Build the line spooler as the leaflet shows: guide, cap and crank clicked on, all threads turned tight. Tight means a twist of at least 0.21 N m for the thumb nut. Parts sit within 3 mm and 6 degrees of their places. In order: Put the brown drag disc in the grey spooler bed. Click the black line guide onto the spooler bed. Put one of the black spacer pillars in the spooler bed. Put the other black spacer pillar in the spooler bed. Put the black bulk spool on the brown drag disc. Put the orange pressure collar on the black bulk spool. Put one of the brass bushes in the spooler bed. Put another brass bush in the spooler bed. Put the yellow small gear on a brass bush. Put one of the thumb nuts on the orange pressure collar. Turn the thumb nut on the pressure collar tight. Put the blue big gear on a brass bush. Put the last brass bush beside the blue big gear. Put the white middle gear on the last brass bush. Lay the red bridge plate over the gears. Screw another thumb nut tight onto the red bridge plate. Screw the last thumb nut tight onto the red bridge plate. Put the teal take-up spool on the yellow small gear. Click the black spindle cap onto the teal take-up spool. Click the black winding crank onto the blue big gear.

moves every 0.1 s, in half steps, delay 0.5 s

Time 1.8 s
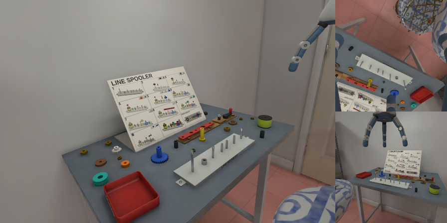C520 R595519360500600499425499434142t500418647i571541647m429541647e594440281

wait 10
R500502500t500506500i495497500m505497500
Rt500512500i490494500m510494500
R500502500t500511500i490494500m510494500
Rt500509499i491495499m509495499
Rt500506500i491495500m509495500
Rt500505500i490495500m510495500
Rt500506500i490494500m510494500
Rt500507500i490494500m510494500 B501500502
Rt500508500i490494500m510494500 B507500510
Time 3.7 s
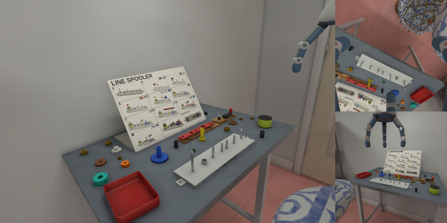C520 R595520360500600499425499434126t500429647i562535647m438535647e594440281

Rt500508500i490494499m510494499 B516499524
Rt500508500i490494495m510494495 B526499540
Rt500508500i490494491m510494491 B534500552
Rt500509500i495497494m505497494 B540500561
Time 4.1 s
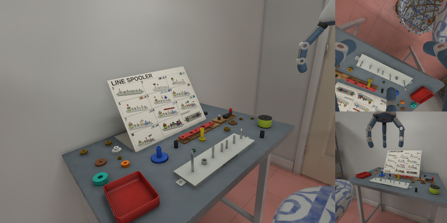C520 R595520360500600499425499434104t500436647i550529647m450529647e594440281

Rt500511496i497498495m503498495 B543500566
Rt500512491 B544500568
Rt500508497i494497497m506497497 B542500564
Rt500498502i500500499m500500499 B538500558
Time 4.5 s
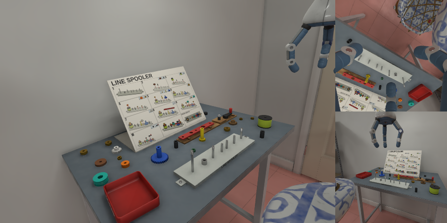C520 R586520365500600499429499429078t500446647i538522645m462522645e590440286

Rt500501497 B530500547
Rt500506496i495497498m505497498 B521499533
Rt500501498i501501501m499501501 B511499516
Rt500500498
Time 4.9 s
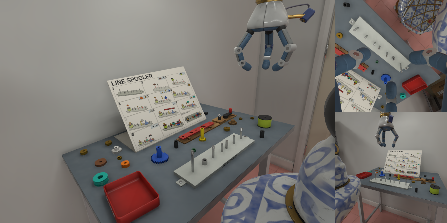C520 R557520376500600499444499417059t500460643i531518638m469518638e576440298

Rt500499498
hold
hold
hold
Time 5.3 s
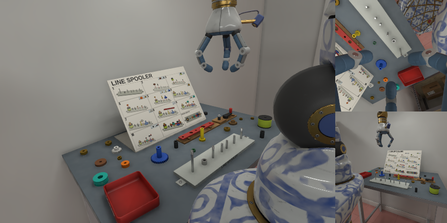C520 R535520380500600499456499410054t500464639i530517636m470517636e565440306

hold
hold
R493500505
R480498512501504498500
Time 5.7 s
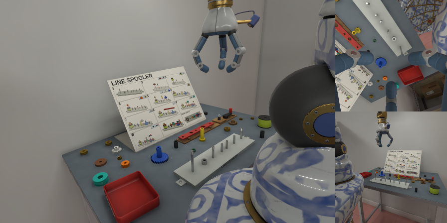C520 R533520380500600499456499410055t500464637i531518637m469518637e564440307

R460498521503506499500
R441498531504510498500
R420502540505512498500
R399510544506512497500
R382522546505512498500
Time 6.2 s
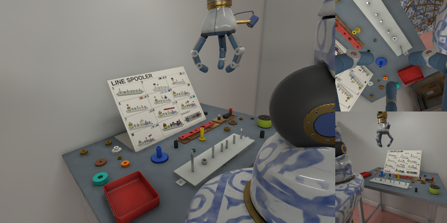C520 R533520381500600499456499410055t500464637i531518637m469518637e563440307

R364536545507514499500
R350552542506514501500
R340570531505512503500
R339586521504512505500
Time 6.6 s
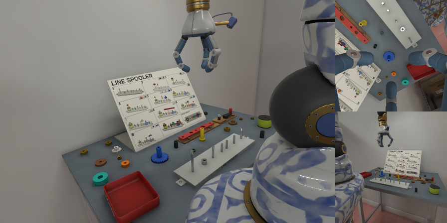C520 R519520388502600502449503414056t500464637i531518638m469518638e552439312

R344602508502512504500
R350614498502512505500
R364620488499510506500e400580522
R382622477496510507500e411582516
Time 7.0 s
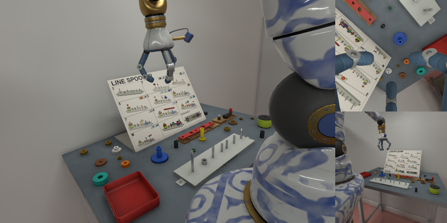C520 R494527396504600505442506419056t500464637i531518638m469518638e526442322

R399614471496510507500e427576512
R420602471496508507500e444568510
R440584473496506507500e458556506
R458564476497506505500
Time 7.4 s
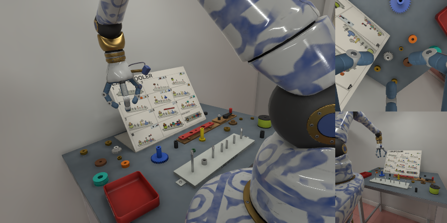C520 R458551398504600505434507425056t500464637i531518638m469518638e501456331

R474538485498504503500
R490516494
hold
hold
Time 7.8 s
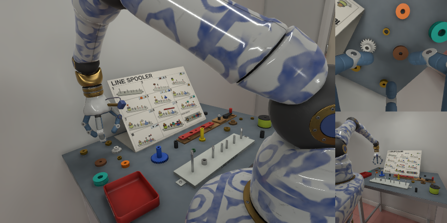C520 R439574393502600501430502429056t500464637i531518638m469518638e484473334

hold
R491504500
R481510501500502500500
R483520502
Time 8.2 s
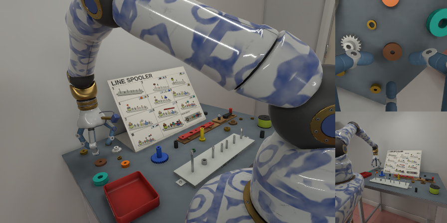C520 R434581390501600500428500431056t500464637i531518638m469518638e480480334

R493526501
R500516500
hold
R500500500
hold
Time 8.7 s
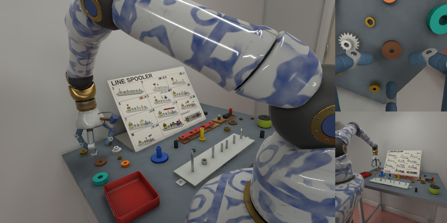C520 R432582390500600500428500431056t500464637i531518638m469518638e479481335

hold
hold
R506514501499502502500
R510530503
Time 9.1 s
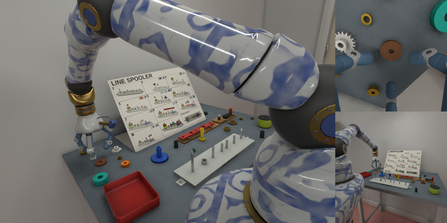C520 R431585390500600500427500431056t500464637i531518638m469518638e478483335

R508540502
R502544501t500502498i498499497m502499497
R502540501t500505495i496497495m504497495
R502530501t500505497i498498499m502498499
R500516500t500508497i490494496m510494496
Rt500500499i499499499m501499499
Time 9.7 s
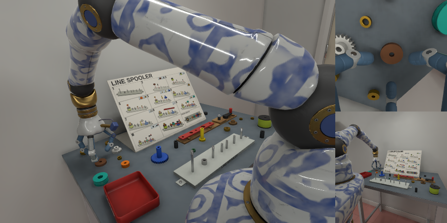C520 R432588390500600499427499432056t500464637i531518638m469518638e478484336

Rt500501502i494497497m506497497
Rt500503498i494497496m505497496
Rt500499500i500501500m499501500
R497506501t500497501i505503502m495503502
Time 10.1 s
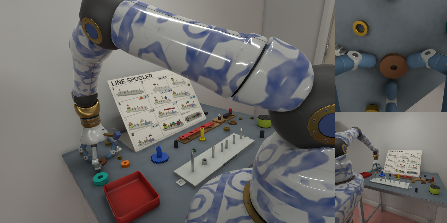C520 R433596391500600500427499432049t500468634i528516634m472516634e476488338

R497504505501498498500t500496502i506504503m494504503
Rt500496502i506504502m495503502
R499506502500500500500t500496502i505503502m495503502
Ri505503502m495503502
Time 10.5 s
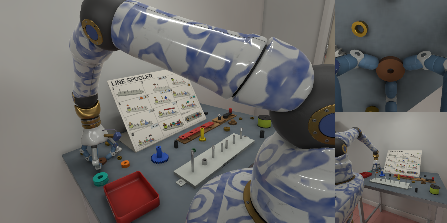C520 R433597391500600500427500432037t500472632i522513631m478513631e476489338

Ri505503503
R500500500t500497502m495502502
hold
R500502500m497501502
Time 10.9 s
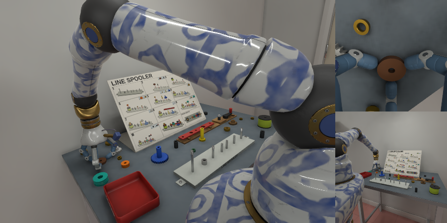C520 R433597391500600500427501431043t500470632i525515631m475515632e476490338

hold
Ri503502502
Rm499500501
Rt500499500
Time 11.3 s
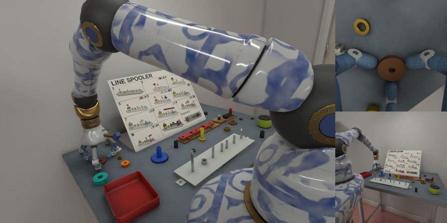C520 R432597391500600500427500432047t500469633i527516632m473516632e476489338

Ri502501502m500500501
R500502500
Rt500501500
Rm501499501
Ri501501501m501499500
R501502498t500501500
Ri500501501
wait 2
Rm501499500
Rm501499499
Ri500500501
hold
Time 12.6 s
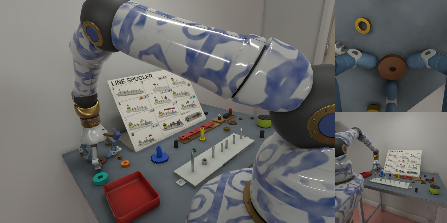C520 R432596392500600500427500432048t500468633i528516633m472516633e476489339

hold
Ri499500500
hold
hold
hold
hold
hold
R500502500
hold
hold
hold
Rt500500499
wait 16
Ri500499500
hold
hold
Rt500500501i500500501
Rm500501501
hold
R500502500
hold
hold
hold
R500502500m499501500
R500500500
hold
hold
hold
hold
Rm500499500
hold
hold
hold
R499500502t500498501i503502503m498502502
R498498503i503502504
Rt500498501i503502504
Ri503502503
Rt500499501
Ri503503502
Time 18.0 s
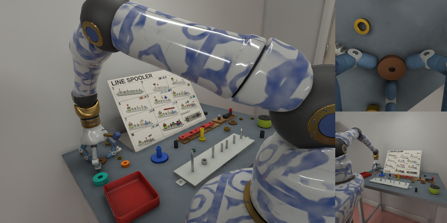C520 R432597391500600500427500432046t500469633i527515633m473515633e476489339

Ri504503502
hold
Rt500503498i500501499m502498498
Rt500505498i497499498m504497498
R500502500m504497498
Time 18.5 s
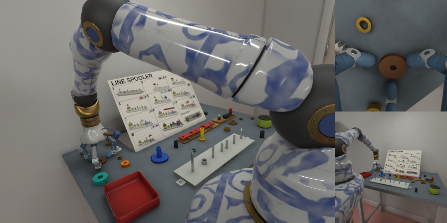C520 R432596392500600500427500432051t500466635i528516635m471517635e476489339

Ri496498499m504498499
Ri496498500m505498500
Ri495497499m504498500
Rt500496500i495497499m504498500
Rt500496501i495497500m504497500
R500500500i500499500m504497500
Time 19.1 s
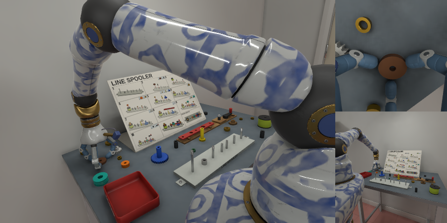C520 R432596392500600500427500432044t500470633i527516633m474515633e476490339

R500502500t500505499i498499499m502499499
Rt500509497i495497496m505498496
Rt500510496i491496495m507497495
hold
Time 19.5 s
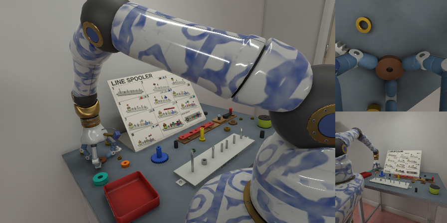C520 R432596392500600500427500432037t500469633i521512633m479512633e476490339

R500502500t500504498i495497497m504497497
Rm504497498
R500504500
hold
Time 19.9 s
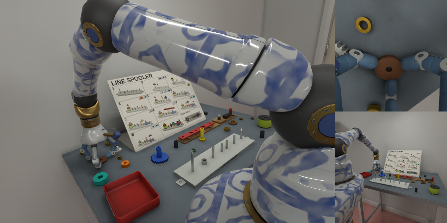C520 R432597392500600500427500432035t500470633i521512632m480511632e476490339

R500502500
Rt500505498i494496497m506497497
Rt500506498i493496497m507496497
Ri492495496
hold
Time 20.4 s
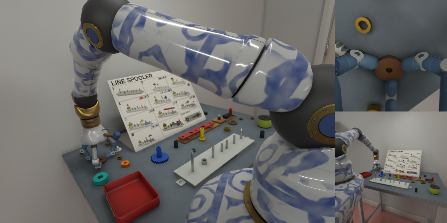C520 R432597392500600500427500432034t500472632i520512632m481511631e476490339

hold
R505484498t500505498i494496497m505497497
R514466496i495497498m505498498
R536450488500508500500t500504499i496498499m503499499
R565446479500516500500t500503499i497499499m502499499
R586450473500520500500i497498498m503498498
R597456470498520499500i496497497m504498498
R601462467498520499500i495497497e546430467
R603462468499522497500
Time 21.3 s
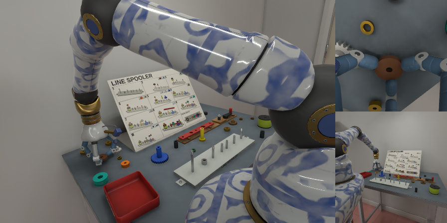C520 R434592391500600500427500432034t500472632i520512632m481512632e477487338

R603464468499522497500
R603464468499522497500
R603464468499522497500
R603464468499522497500
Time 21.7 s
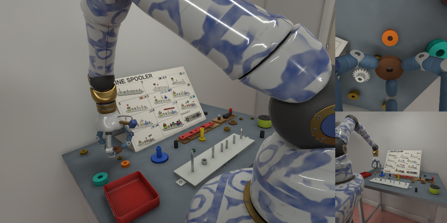C520 R450583387499600501419500441034t500472632i521513632m480512632e486470332

R606464468497522498500
R603464468498520499500e576458472
R603468468499520497500e578464471
R597476470499522497500
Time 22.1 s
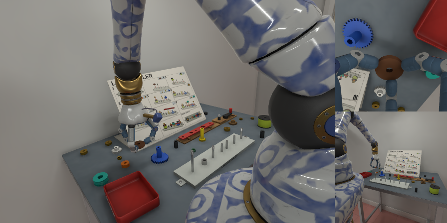C520 R474575379499600501410500457034t500472632i520513632m480512632e498457326

R576496479499518497500
R550512485499512497500
R525512493499508497500t500502499i496498498m504499498
Ri497498499
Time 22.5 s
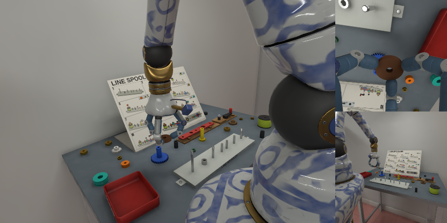C520 R495567372499600501404499471034t500472632i520513632m480512632e515446320

R502500501499500497500m503499499
hold
hold
hold
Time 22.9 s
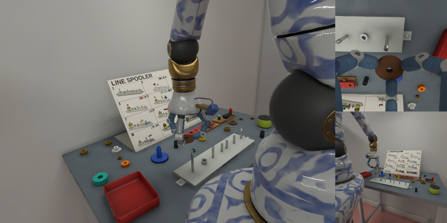C520 R509567367499600501402499482034t500472632i520513632m480512632e527441317

R503504499
R503508499499500502500
R504510500
R505510498499500502500
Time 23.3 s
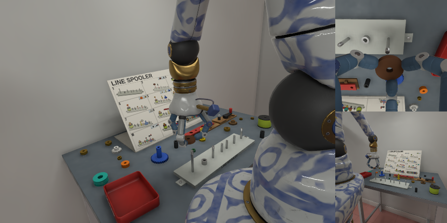C520 R509567367500600500402500482035t500472632i521513632m480512632e527441318

R504510498
R505510498501500503500
R505510498500502504500
R505510498
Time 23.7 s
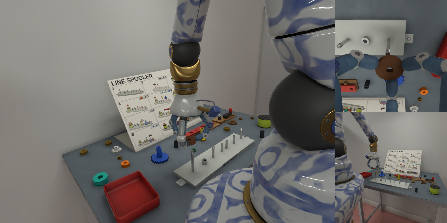C520 R510568367500600500402500482035t500472632i521513632m480512632e526442318

R503510499499500502500
R503510499
R503510499
R503510499
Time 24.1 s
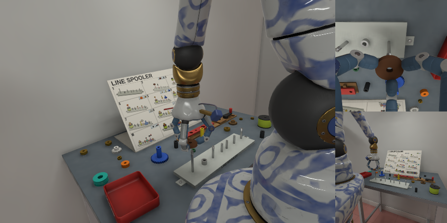C520 R511570367498600500402498482035t500472632i521513632m480512632e525442319

R500508500
hold
R500504500
R500504500
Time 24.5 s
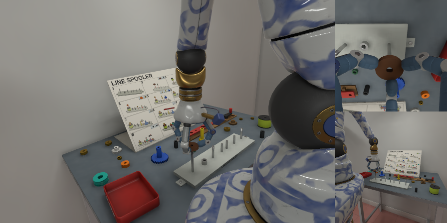C520 R512572367497600499402497483035t500472632i521513632m480512632e524443321

R500506500
R500508500
R500510500
R500508500
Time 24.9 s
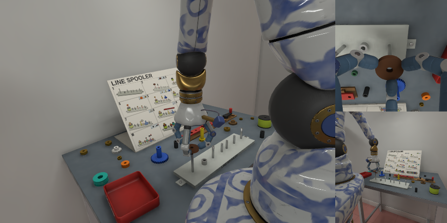C520 R512574367497600499402497483035t500472632i521513632m480512632e522443322

R500504500
hold
hold
R500514500499500502500
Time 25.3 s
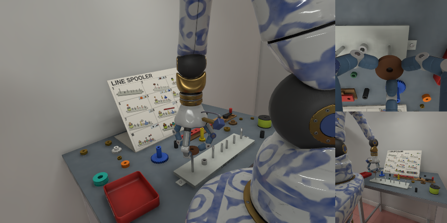C520 R512576367497600499402497483035t500472632i521513632m480512632e521444323

R500530500
R499540502
R499544502t500502500i496498498m504498498
R500546500i495498497
R500544500m505498497
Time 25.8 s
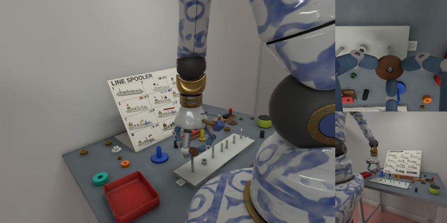C520 R512576367497600499402497483035t500472632i521513632m480512632e520445324

R499536502t500503499
R499528502
R499516502i496498498m504499498
Rt500502499i497498499m503499499e496504502
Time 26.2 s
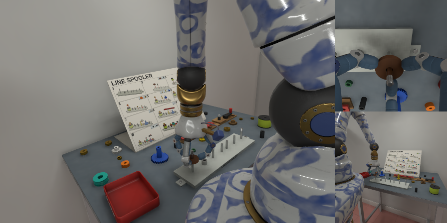C520 R512584367497600499402497483035t500471633i521513632m480512632e515448331

R498500499
Ri495498498
Ri496498498
Rt500501500i499499500m501500500
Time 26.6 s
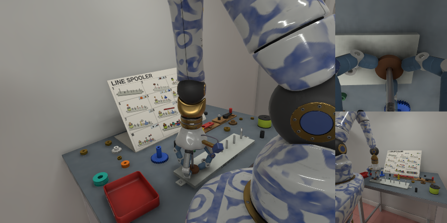C520 R512592367497600499402497483034t500471633i521513632m481512631e513453340

R499498502t500499500i501500500m499500500
Ri501501500m499501500
R500494500t500498500i502501500m498501500
R500474500t500497500i502502500m498502500
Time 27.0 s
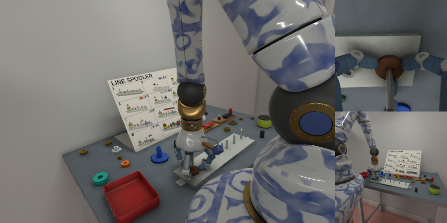C520 R512593367497600499402497483035t500471633i521513632m481512632e513453340

R500450500t500496501i503502500m496502500
R501424498t500498500i503502500m495502500
R503408502t500503500i497498500m502497501
R516414525501500498500t500509499i496497500
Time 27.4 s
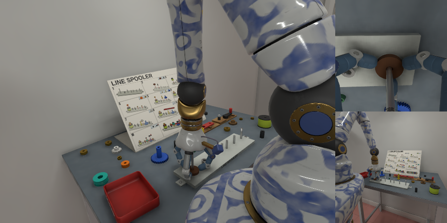C520 R512593367497600499402497483037t500470633i523513633m480513632e513453340

R528436552t500512499m504497500e524486482
R538468579499500497500t500506500i496497500m504498500e490508522
R544492594t500503500i496498500
R549506601499500497500t500498500i499500500m501499500
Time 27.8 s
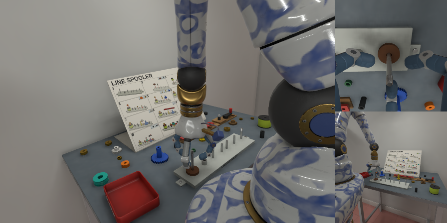C520 R512580367496600499402496483045t500467633i526515633m476515632e516448330

R550508599502500497500t500501499i497498498m504498498
R550510599t500501500i499499500m500499500
R550510599t500501500i498499499m502499499
R548510598t500503499i496498498m504498498e493544577
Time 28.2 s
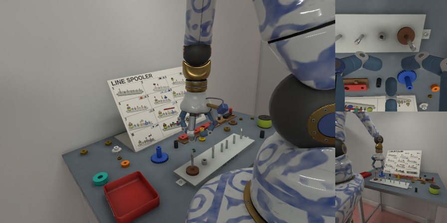C520 R518569379497600499402496482030t500477633i521512633m481511633e522444325

R549510601503500499500t500501500i500500501m499501500
R547510600m498501501
R548510598503500499500t500500501
R548508598
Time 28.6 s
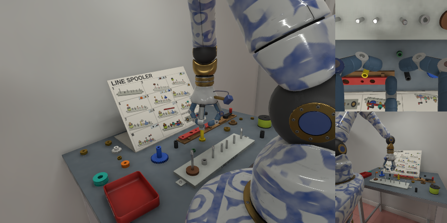C520 R527571397498600499402498482026t500477632i518510632m483510632e517451341

R549508601503500499500e522562567
R549510601
R548512598504500498500
R547514596
